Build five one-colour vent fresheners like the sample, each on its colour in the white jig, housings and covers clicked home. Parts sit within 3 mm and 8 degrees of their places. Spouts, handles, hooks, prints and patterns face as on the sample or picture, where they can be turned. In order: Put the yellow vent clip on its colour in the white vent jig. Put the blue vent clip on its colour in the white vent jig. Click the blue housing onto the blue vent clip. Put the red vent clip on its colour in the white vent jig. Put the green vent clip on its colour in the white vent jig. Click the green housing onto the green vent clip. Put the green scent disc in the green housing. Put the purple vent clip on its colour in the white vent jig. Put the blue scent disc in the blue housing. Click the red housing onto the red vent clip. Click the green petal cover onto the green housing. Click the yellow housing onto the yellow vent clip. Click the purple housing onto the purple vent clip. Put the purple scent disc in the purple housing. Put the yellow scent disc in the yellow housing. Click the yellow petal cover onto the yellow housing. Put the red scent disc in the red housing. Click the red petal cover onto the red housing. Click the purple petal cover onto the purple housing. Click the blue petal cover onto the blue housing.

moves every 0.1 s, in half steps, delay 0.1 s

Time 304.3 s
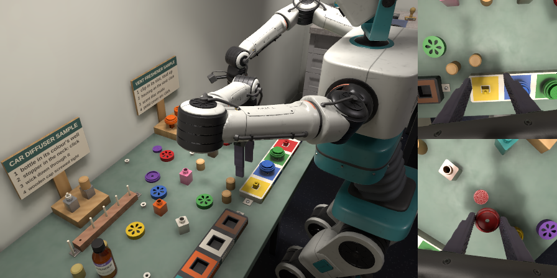C536 R518671506499600501504500600049e577577545 L515666443501600500544499590064e491583373

R597502461 L415502454
R597502461 L416510453
R597500461 L422522455
R592500463e513474500 L435538464
R582502465e507478494 L452548476
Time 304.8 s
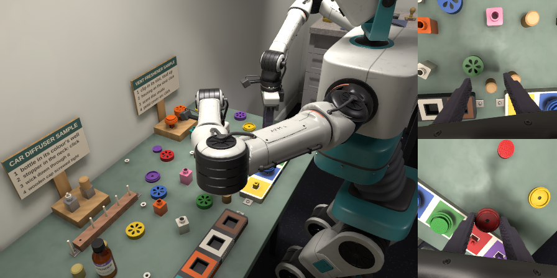C536 R545671495499600500504500600049e584569549 L492669430501600500544499590064e499590356

R557506476e501488494 L473544487
R533508486 L491534496
R516506494 L500518500
hold
hold
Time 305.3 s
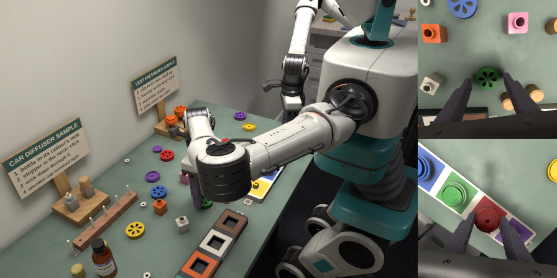C536 R558672489500600500504500600049e585566548 L486679427500600500544500590064e500593355

hold
R500506500 L500512500
R500512500 L500524500
R500516500 L501526498
R500514500 L500520500500500500475
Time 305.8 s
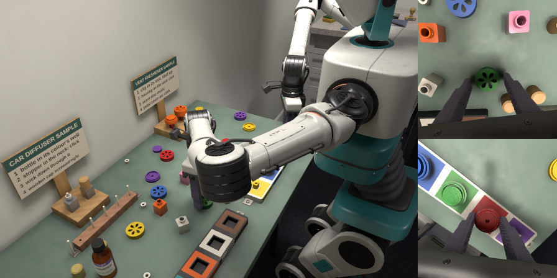C536 R558674489500600500504500600049e584567548 L486681427500600500544500590064e499593356

R500514500 L500512500
R500518500 L500506500
R500522500
R500524500
R500518500
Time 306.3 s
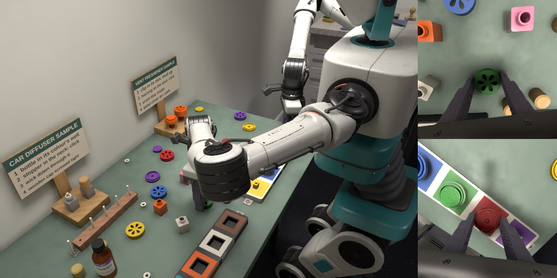C536 R558675489500600500504500600049e583568547 L486684427500600500544500590050e499594356

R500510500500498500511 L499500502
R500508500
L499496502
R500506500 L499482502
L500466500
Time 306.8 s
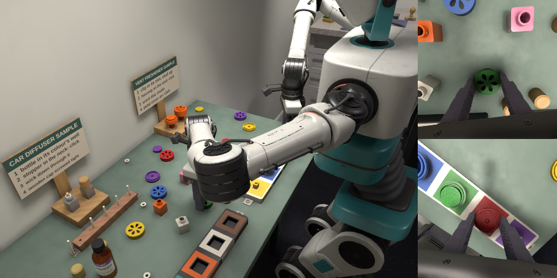C536 R558675489500600501504499600053e583568547 L486684427500600500544500590050e499594356

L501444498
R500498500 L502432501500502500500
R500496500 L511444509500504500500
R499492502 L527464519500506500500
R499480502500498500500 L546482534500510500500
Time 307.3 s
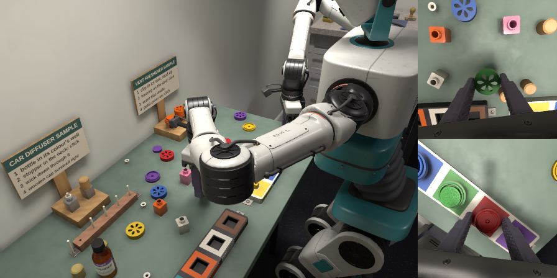C536 R558676489500600500503500600060e583568547 L487670427500600500545500589051e501592354

R496468505499494502500 L563496549498512499500e469478548
R483470523499484506500 L573502556498512499500e464472558
R467482542500474509503 L575500557501514498500e467474566
R458492553499468511500 L577500557503514499500e468480574
R456498557497466512500 L577500557501514498500e468480580
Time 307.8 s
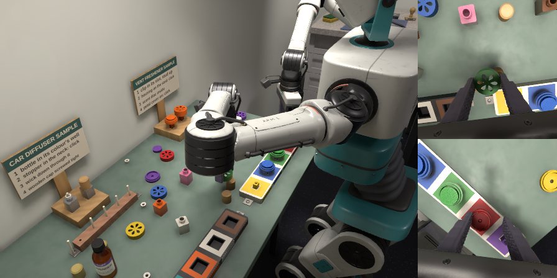C536 R555670494496600500492500600060e589566552 L504668440499600499555501584050e493586367

R455500559497466512500 L577500557501514498500e473480593
R454500558497466512500 L575500557501514498500e479482598
R454500558497466512500 L575500557501514498500e485484603
R456502557497466512500 L575502557501512498500e494488609
R456506557495466511500 L577500557503512499500e504490612
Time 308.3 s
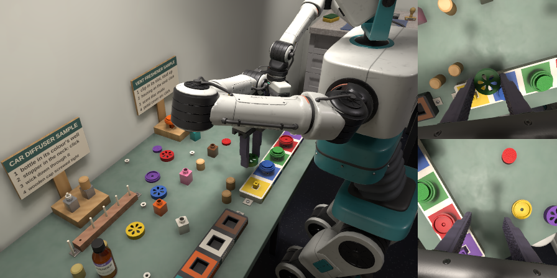C536 R542669510486599494461500592063e600571562 L525668455500600499565501576050e487581394

R454510556495466511500 L575500557503514499500
R458520553493466510500 L569500551501514498500
R463528547493466510500 L561502545501512498500
R475534530494474508500 L541506530
R490532513497484505500 L523508517500504500500
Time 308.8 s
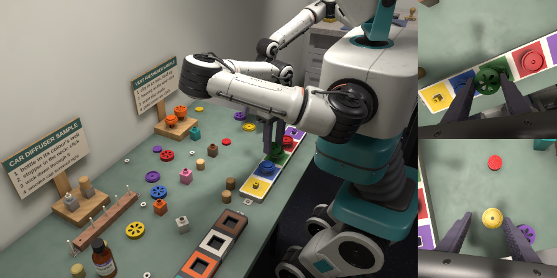C536 R531674524481596482434501575063e607582568 L544668469500600500574500567050e490579423

R497518503500492504500 L510506507
hold
R500500500500500500500
hold
hold
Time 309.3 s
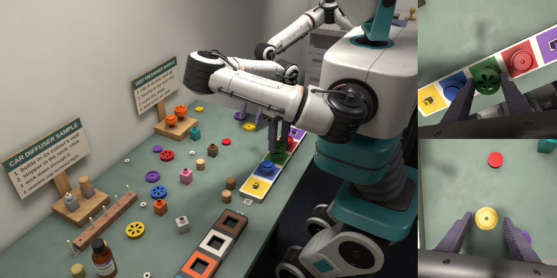C536 R530678526479596479428500570063e607586569 L547669472500600500575500566050e491580427

R500514496 L498506499
R500526496500498500500 L498514499
R501528498 L498516499
R500522500500500500475 L500516500
R500514500e495498497 L502516501
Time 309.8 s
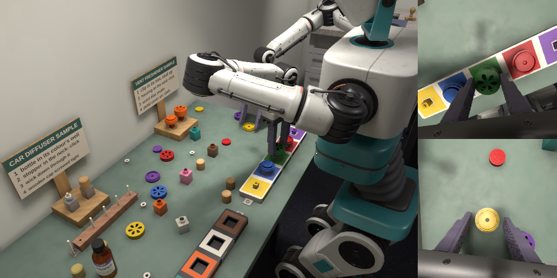C536 R529682525480596479428500569063e606588569 L547671472500600500575500566050e491581427

R500506500500502500500e496496498 L500518500
hold
L498512499500502500500
hold
hold
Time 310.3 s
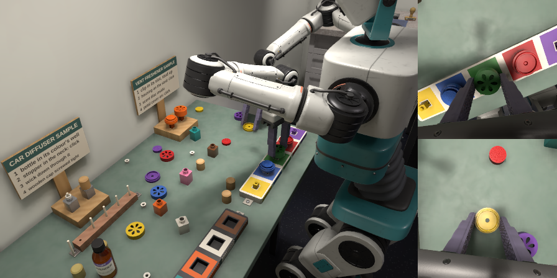C536 R530684525480596479428500570049e605588568 L547673472500600500575500566050e491582428

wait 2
L498508499
L498504499500500500511
L498502499500498500500
hold
L498500499
hold
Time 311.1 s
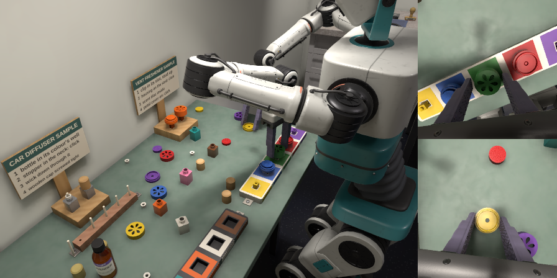C536 R529684525480596479428500570049e605588568 L547673472500600500575500566061e491583428

L500498500
L500498500
L500498500
L500494500
L500480500
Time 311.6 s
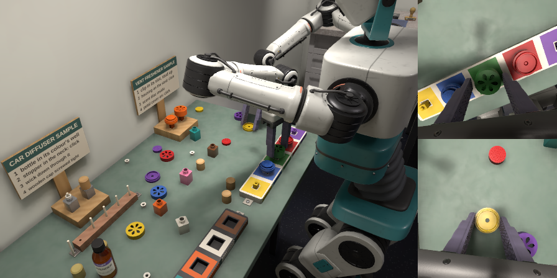C536 R529684525480596479428500570049e605588568 L547673472500600500575500566061e491582428

L494468499
L467470496500496500500
L444480492500494500500e487486443
Re506522505 L459492494500494500500
Re514540509 L486498498500498500500
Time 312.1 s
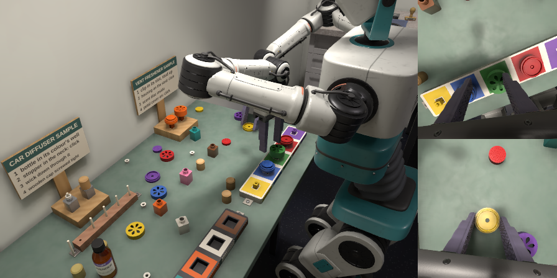C536 R529684525480596479428500570049e605588568 L539666471500600500573500568061e489579420

Re517552510
Re516554508 Le501500503
Re512550503
Re511552501
Re512552499
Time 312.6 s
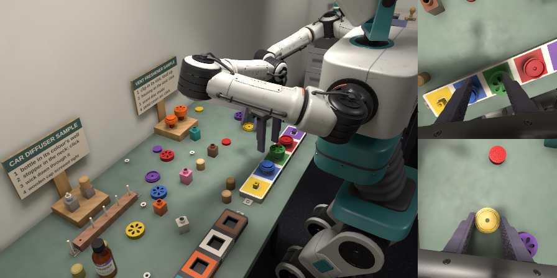C536 R529684525480596479428500570049e609601570 L539666470500600500573500568061e489579418

R500490500e510540498 L477500498500498500503
R499470497 L436502490500494500500
R498448481 L406500485500490500500
R498432457 L395500485500488500500
R498434433 L397500485500490500500
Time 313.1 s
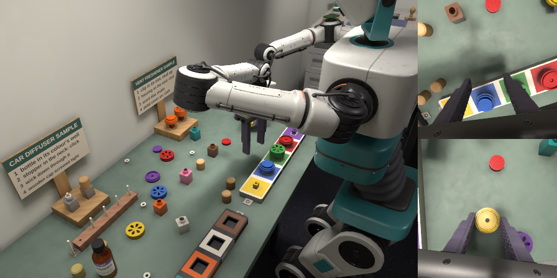C536 R529676523479596479429500570049e611607570 L524666469500600500569500572064e487580408

R496452412 L397500485499490502500e499506440
R496472399 L397500485499490502500e502502453
R496488395 L398500486499490502500
R496496395 L398500486499490502500
R495500392 L398502486499488502500
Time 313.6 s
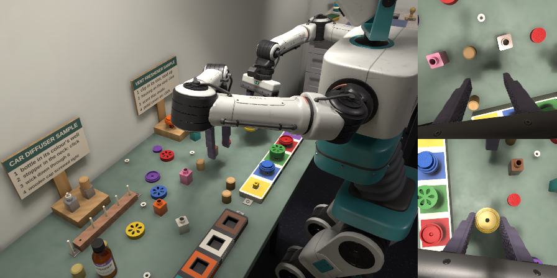C536 R528666498480596480428500570049e597602565 L496666465501600500562500578064e486582393

R495500392 L397500485502488501500
R495500392e432496442 L397500485502490501500
R497500393e434494437 L398500486499490502500
R496500395 L398500488499490502500
R496502395 L398504488499490502500
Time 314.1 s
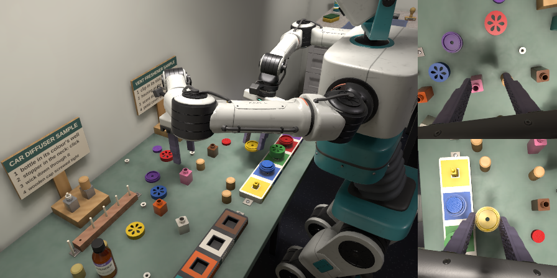C536 R527666468480596480428500570048e578601550 L468666461501600500554500584064e486585389

R494502394 L398512486501490503500
R495506396 L409528487501490503500
R496510403 L427546491499490502500
R497518426 L452552495499492502500
R498524457 L478544501
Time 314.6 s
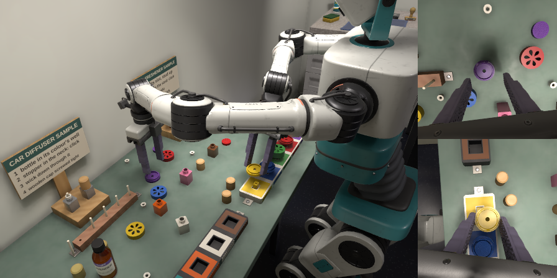C536 R525669439480596480428500570048e563603524 L443675457501600500545500589064e485592398

R499520482 L495528502501498503500
R500510496 L501512503
hold
L500502500
hold
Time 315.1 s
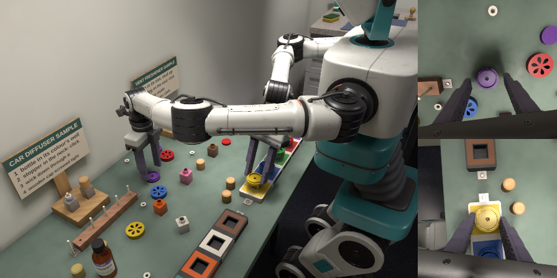C536 R525672437480596479428500570048e562604522 L443679458500600500544500590064e485594398

hold
R504504502 L501512498
R505510503 L502524496
R504514502e501502503 L502526496e500504504
R499514502e500504500 L500520500499498502475
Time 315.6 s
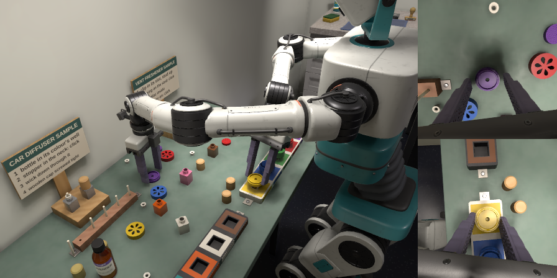C536 R526673437480596479428500570048e562605523 L443682457500600500544500590064e485595398

R500514500 L499510502
R499520502 L500506500500502500500
R499520502
R499522502
R499524502
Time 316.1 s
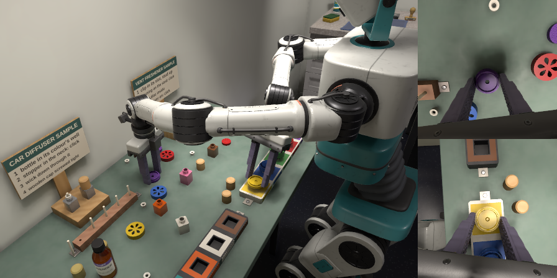C536 R526675437479595479428500570048e562606523 L443684457500600500545500590049e485595399

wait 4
L498502499
hold
hold
R499514502
R499504502503500499511
R499502502
L498502499
R497500501
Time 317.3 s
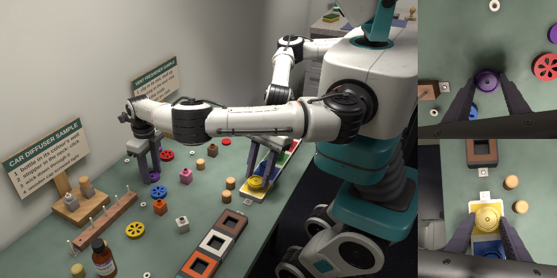C536 R526675437479596479428500570054e562605523 L443684457500600500545500590049e485595399

R498498499500498500500
hold
hold
R500498500
R500494500500500500489
R500480500
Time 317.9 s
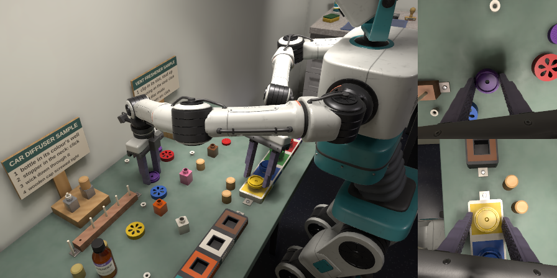C536 R526675437480596479428500569059e562605523 L443684457500600500544500590049e485595399

R499466506500504500500
R497466531500510500500
R494478561501516498500 L500500500
R491488586501520498500 L502482501
R489496601501524498500 L507460503
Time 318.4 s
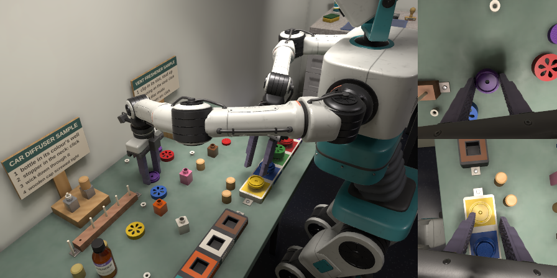C536 R525668444478596481433500574048e564601528 L443684457500600500545500590049e485595399

R489498605501526498500 L525436512
R491500606501526498500 L546426519
R491500606501524498500 L571438528
R489500605501524498500 L588460534
R487500604503526499500 L597480538
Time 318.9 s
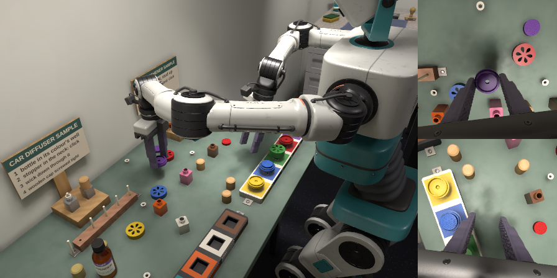C536 R522667472476596486452500588048e576601547 L452669461499600500544500590049e485588395

R489498605503526499500 L599492539
R488498607501524498500 L601498540e501486518
R488500607501524498500 L601500540e501484527
R489500605501526498500 L601502540e501486531
R489500605501526498500 L601502540
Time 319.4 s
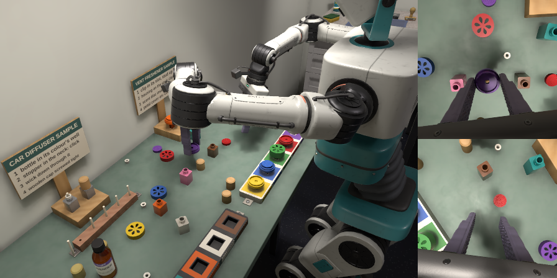C536 R519667501475596493474500596048e589600560 L479666471499600500545501590049e486583398

R489498605503524499500 L601500540
R491500606503524499500 L600500542
R489498605501526498500 L600500542
R489500605501526498500 L601500540e512488565
R489500605501526498500 L601500540e517488569
